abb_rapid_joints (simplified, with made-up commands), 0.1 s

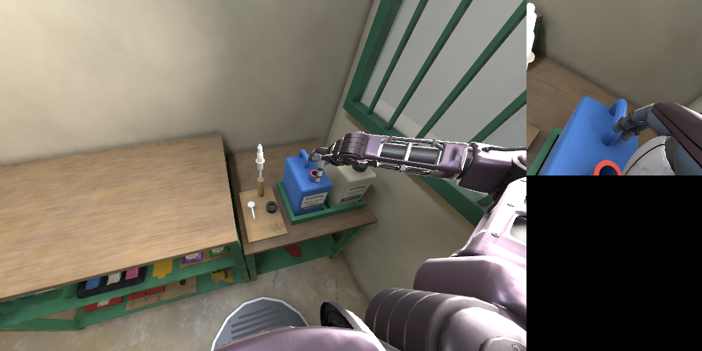R joints 103 75 -119 116 53 -49 72, 488 -297 291, 3 14 -99, 98 -22 0, 81, tips 13 -10 103, 20 89 104, 5 89 105, -8 33 55, -17 33 50. Torso joints 637. Base. Head -14 49. Camera 126 -22 735, 64 -16 -75, -25 -97 0
MoveAbsJ [103.5,74.7,-118.8,115.7,53.5,-49.4,72.1], v10, fine, tool0;
g_MoveTo 80.6;
Set_thumb [13.0,-9.9,103.4];
Set_index [20.2,88.6,104.1];
Set_middle [5.3,89.1,105.1];
Set_ring [-8.0,33.4,55.2];
Set_little [-17.5,33.3,50.2];
Set_torso [636.7];
Set_base [0.0,0.0,0.0];
Set_head [-14.4,48.7];

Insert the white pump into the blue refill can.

MoveAbsJ [102.4,74.4,-117.0,114.7,55.2,-45.3,76.2], v80, fine, tool0;
g_MoveTo 57.1;
Set_thumb [13.0,6.1,104.6];
Set_index [20.2,72.2,105.3];
Set_middle [5.3,76.4,105.1];
Set_ring [-8.0,33.8,54.9];
Set_little [-17.3,33.3,50.4];
Set_base [0.1,0.1,0.0];
